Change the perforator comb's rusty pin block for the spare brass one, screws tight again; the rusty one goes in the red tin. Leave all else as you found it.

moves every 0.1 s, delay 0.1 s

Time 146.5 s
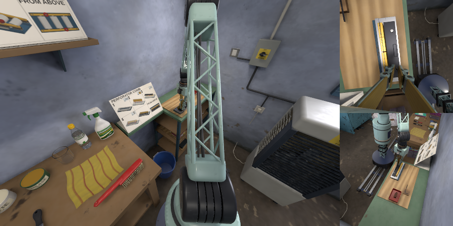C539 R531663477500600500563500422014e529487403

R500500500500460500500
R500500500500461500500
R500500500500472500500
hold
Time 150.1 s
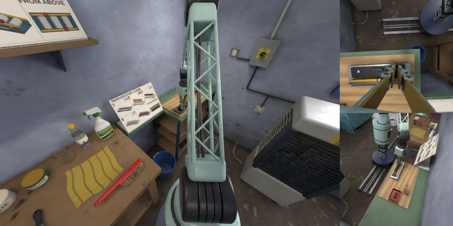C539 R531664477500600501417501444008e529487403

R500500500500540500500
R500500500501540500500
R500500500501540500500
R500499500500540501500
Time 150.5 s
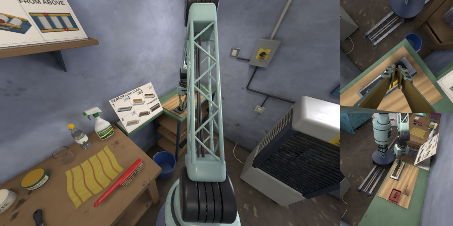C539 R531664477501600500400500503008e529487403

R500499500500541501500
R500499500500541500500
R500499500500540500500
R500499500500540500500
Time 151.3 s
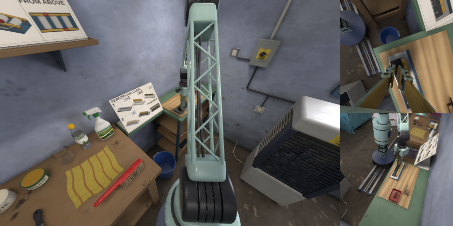C539 R531664477500600500470500595008e529487403

R500499500500540500500
R500499500500540500500
R500499500500540500500
R500499500500540500500
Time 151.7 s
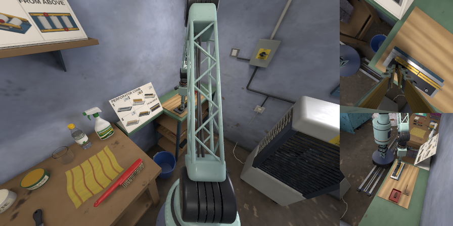C539 R531664477500600500531500595008e529487403

R500499500500540500500
R500499500500540500500
R500499500500540500500
R500499500501540500500
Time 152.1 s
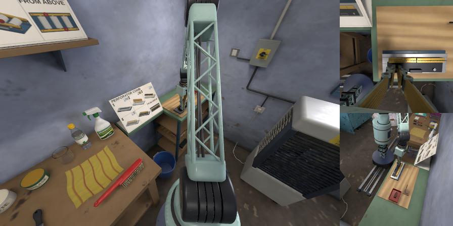C539 R531664477500600499580500559008e529487403

R500499500501531500500
R500499500500514500500
R500499500499503500500
hold
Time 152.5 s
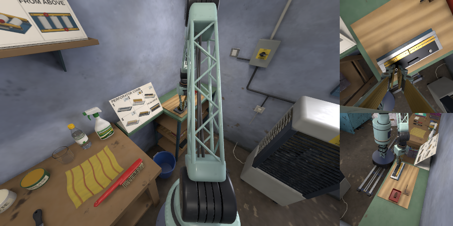C539 R531664477500600500598500520008e529487403

hold
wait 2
R500498500
hold
hold
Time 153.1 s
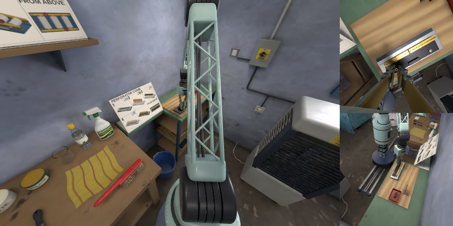C539 R531664477500600500598500520008e529487403

R500498500500500500510
R500498500500500500505
hold
hold
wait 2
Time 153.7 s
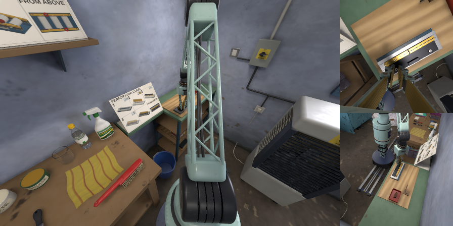C539 R531663477500600500598500520014e529487403

R500501499500491500500
R500500500500474500500
R500500500500463500500
R500500500500460500500
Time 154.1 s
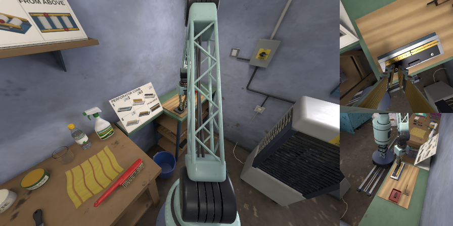C539 R531663477500600500593500537014e529487403

R500500500500460500500
R500500500500460500500
R500500500500460500500
R500500500500459500500
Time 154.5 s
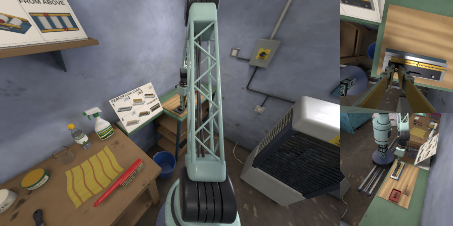C539 R531663477500600500554500584014e529487403

R500500500500459500500
R500500500500460500500
R500500500500460500500
R500500500500460500500
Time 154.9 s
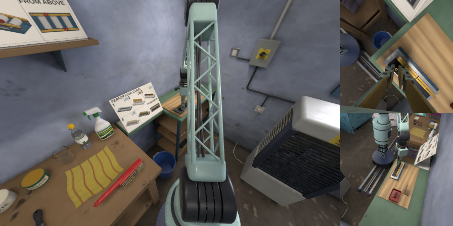C539 R531663477500600500495500600014e529487403

R500500500500460500500
R500500500500460500500
R500500500500460500500
R500500500500460500500
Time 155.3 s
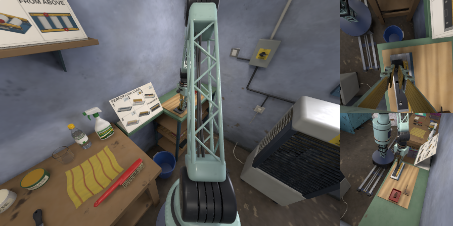C539 R531663477500600500438500579014e529486403

R500500500500460500500
R500500500500460500500
R500500500500460500500
R500500500500460500500
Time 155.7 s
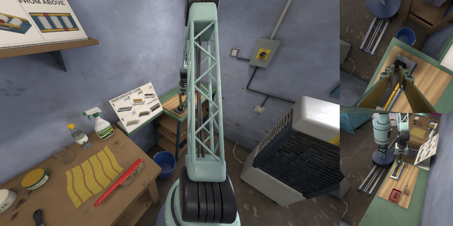C539 R531663477500600500404500528014e529486403

R500500500500460500500
R500500500500460500500
R500500500500460500500
R500500500500460500500
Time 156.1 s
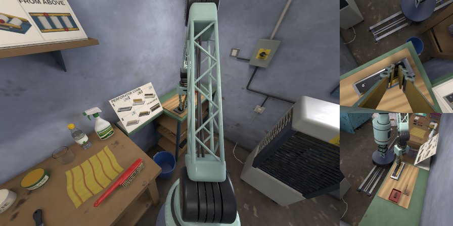C539 R531663477500600500405500468014e529487403

R500500500500460500500
R500500500500460500500
R500500500500460500500
R500500500500460500500
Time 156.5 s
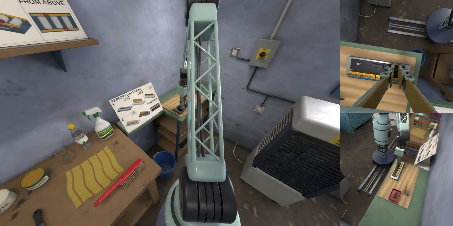C539 R531663477500600500442500419014e529487403

R500500500500460500500
R500500500500460500500
R500500500500460500500
R500500500500460500500
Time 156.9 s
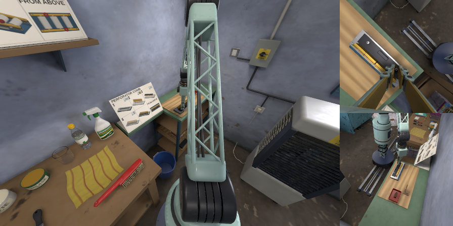C539 R531663477500600500500500400014e529487403

R500500500500460500500
R500500500500460500500
R500500500500460500500
R500500500500460500500
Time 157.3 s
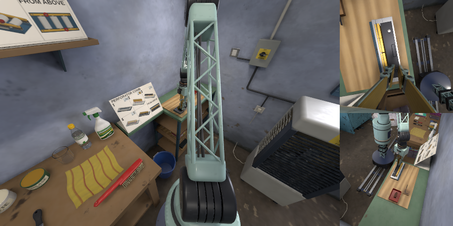C539 R531663477500600500558500418014e529487403

R500500500500460500500
R500500500500461500500
R500500500500474500500
R500500500500490500500
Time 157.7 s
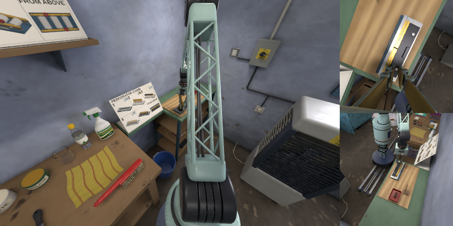C539 R531663477500600500594499466014e528487403

hold
hold
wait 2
R501501500
hold
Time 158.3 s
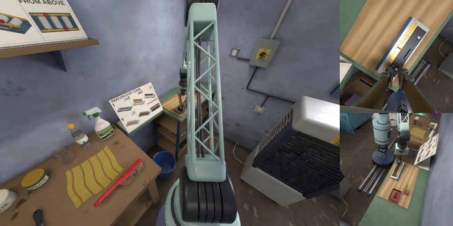C539 R531663477500600500597499475014e528487403

hold
hold
R500500500500500500486
hold
hold
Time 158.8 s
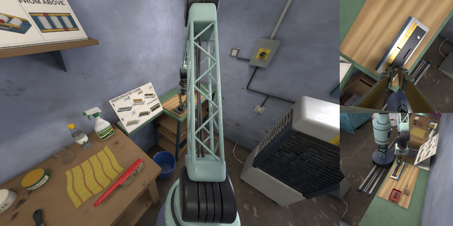C539 R531664477500600500597499474013e529487403

hold
hold
hold
R500500500500506500500
R500500500500522500500
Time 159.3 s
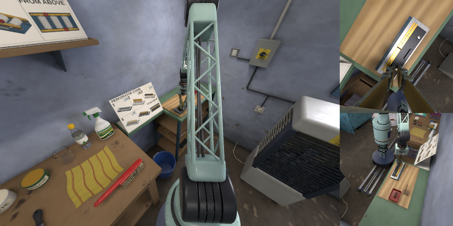C539 R531664477500600500597500474009e529487403

R500500500500535500500
R500500500501540500500
R500500500501540500500
R500500500500540500500
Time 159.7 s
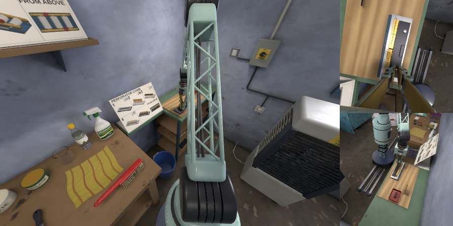C539 R531664477500600500575499434008e529487403

R500500500499540501500
R500500500500540500500
R500500500501540499500
R500500500500540499500
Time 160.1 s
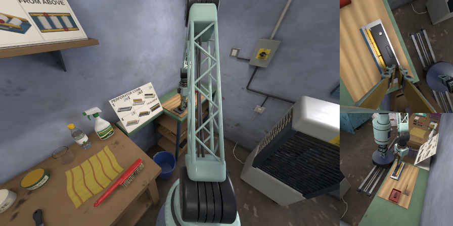C539 R531664477500600500523500403008e529487403

R500500500500540501500
R500500500500540501500
R500500500500540500500
R500500500500540499500
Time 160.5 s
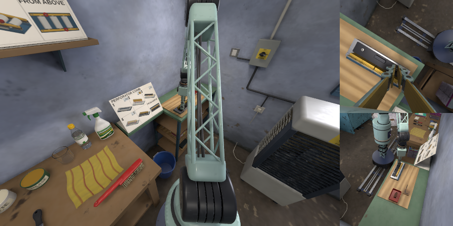C539 R531664477499600500463499407008e529487403

R500500500501540500500
R500500500500540501500
R500500500500540500500
R500500500500540500500
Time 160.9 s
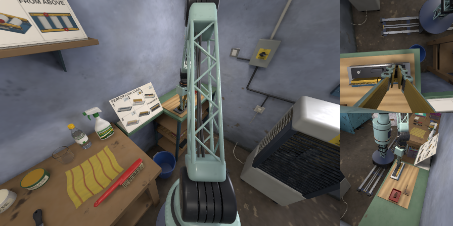C539 R531664477500600500416500446008e529487403

R500500500500540500500
R500500500500540500500
R500500500500540500500
R500500500500540500500
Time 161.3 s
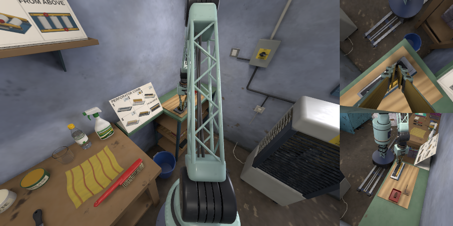C539 R531664476500600500400500504008e529487403

R500500500500540501500
R500500500500541500500
R500500500500540499500
R500500500500540500500
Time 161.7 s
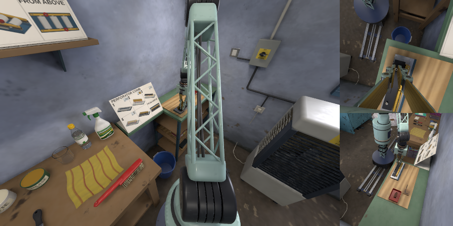C539 R531664477500600500421500562008e529487403

R500500500500540501500
R500500500500540501500
R500500500500540499500
R500500500500540499500
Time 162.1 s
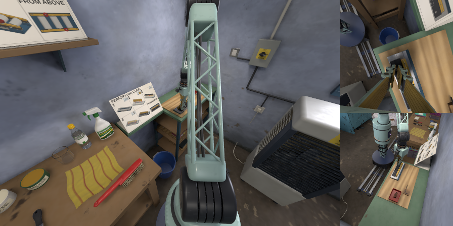C539 R531664477499600500472500596008e529487403

R500500500500540500500
R500500500500540501500
R500500500500540501500
R500500500501541500500
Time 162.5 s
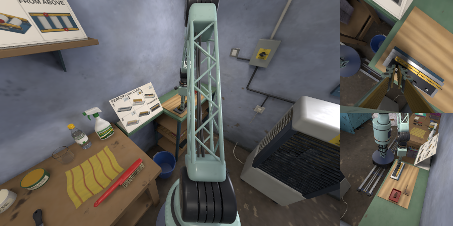C539 R531664477500600499532501595008e529487403

R500500500501540499500
R500500500500540499500
R500500500499540500500
R500500500500540501500
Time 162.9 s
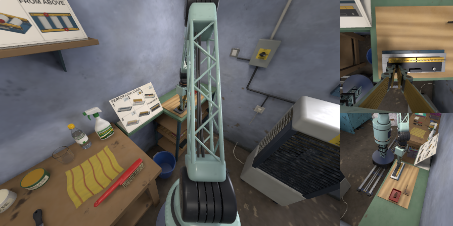C539 R531664477501600500581499558008e528487403

R500500500501529501500
R500500500501513500500
hold
R500500500
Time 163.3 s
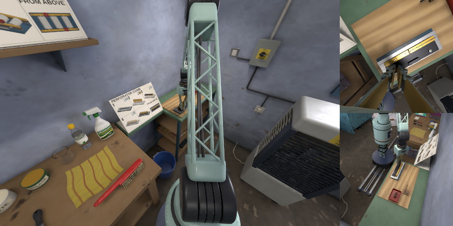C539 R531664477500600501598500520008e529486403

R500500500500500500510
R500500500500500500506
hold
hold
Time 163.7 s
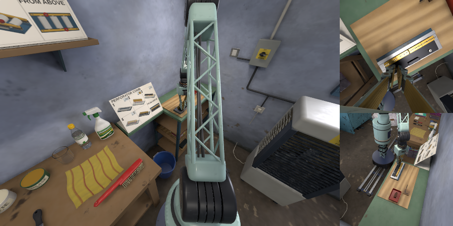C539 R531663477501600500598499519014e529487403

hold
R500500500500489501500
R500500500500472501500
R500500500500462500500
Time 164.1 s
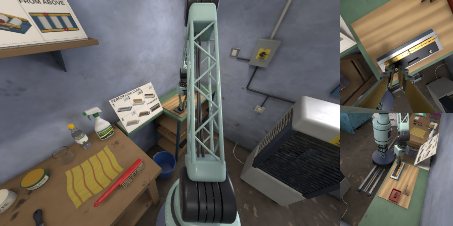C539 R531664477500600500597500526014e529487403

R500500500500460500500
R500500500500460500500
R500500500500460500500
R500500500500460500500
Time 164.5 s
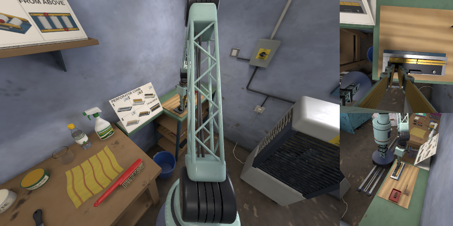C539 R531664477500600500565500576014e529487403

R500500500500460500500
R500500500500460500500
R500500500500460500500
R500500500500460500500
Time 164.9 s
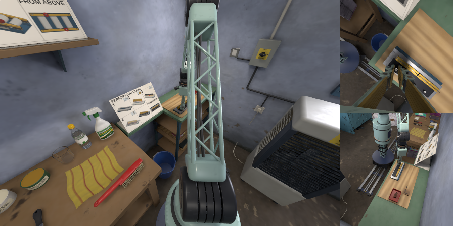C539 R531664477500600500509500600014e529487403

R500500500500460500500
R500500500500460500500
R500500500500460500500
R500500500500460500500
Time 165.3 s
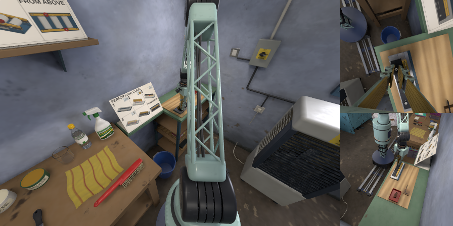C539 R531664477500600500450500587014e529487403

R500500500500459500500
R500500500500460500500
R500500500500460500500
R500500500500460500500
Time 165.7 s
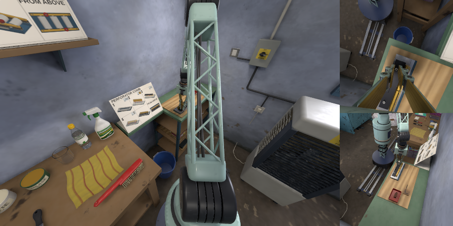C539 R531664477500600500409500541014e529487403

R500500500500460500500
R500500500500460500500
R500500500500460500500
R500500500500460500500
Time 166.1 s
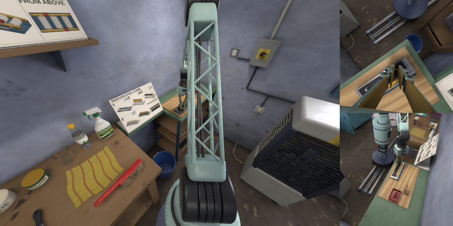C539 R531664477500600500402500481014e529487403

R500500500500460500500
R500500500500460500500
R500500500500460500500
R500500500500459500500
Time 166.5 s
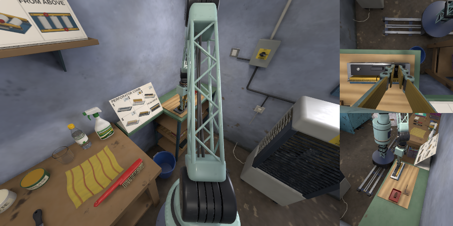C539 R531664477500600500431500428014e529487403

R500500500500460500500
R500500500500460500500
R500500500500471500500
R500500500500487500500
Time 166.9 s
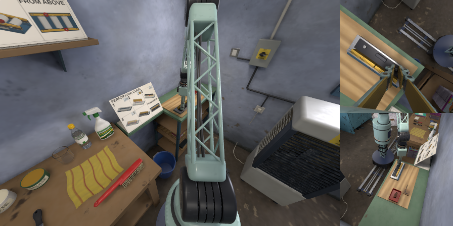C539 R531664477500600500486500401014e529487403

hold
hold
R500500500500501500486
hold
